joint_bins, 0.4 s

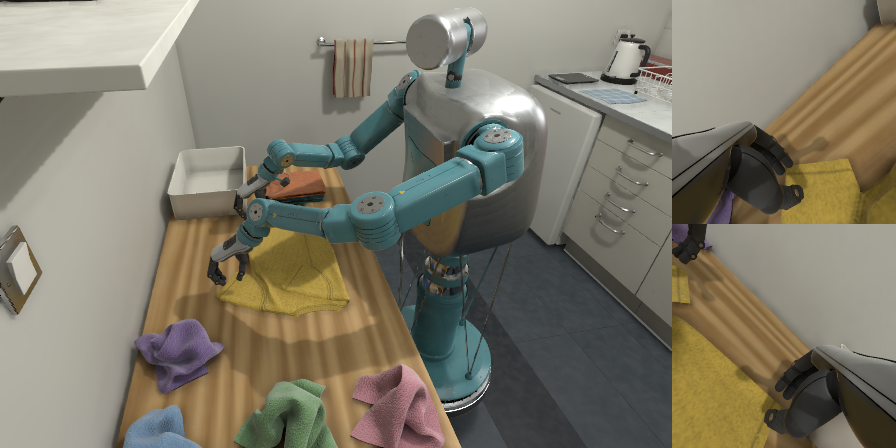R joints 44 18 -32 89 14 -78 30, 610 -178 53, 2 -1 -100, 100 0 2, 25, tips 15 27 124, 21 67 125, 4 67 125. L joints 81 16 -88 59 45 -54 58, 678 109 50, 1 0 -100, -100 0 -1, 25, tips 15 -27 124, 21 -67 125, 4 -67 125. Torso joints 277. Base. Camera 584 962 772, -18 -81 -56, -98 21 0

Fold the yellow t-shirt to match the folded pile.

129 126 127 119 129 132 126 67 128 128 128 128 128 128 128 128 128 126 119 129 108 133 134 117 67 128 128 128 128 128 128 128 128 128 128 128 128 128
